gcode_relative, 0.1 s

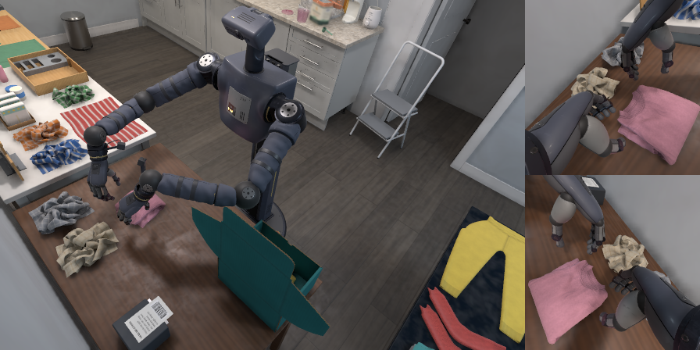R 622 -147 91, -27 7 -96, 80 57 -19, 51, tips 15 14 125, 21 80 125, 4 80 126, -12 80 122, -28 83 110. L 610 -1 92, -25 -12 -96, -89 42 18, 51, tips 15 -14 124, 21 -80 125, 4 -80 125, -13 -80 122, -28 -84 109. Base. Camera 877 757 1057, -56 -43 -71, -69 72 11

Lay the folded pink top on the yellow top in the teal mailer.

T1 G91 G1 X-2.5 Y3.0 Z-4.8 A0.5 B-1.4 C-0.6 S57.9
T2 G91 G1 X-0.5 Y-3.0 Z-5.6 A0.1 B-1.5 C0.0 S57.9
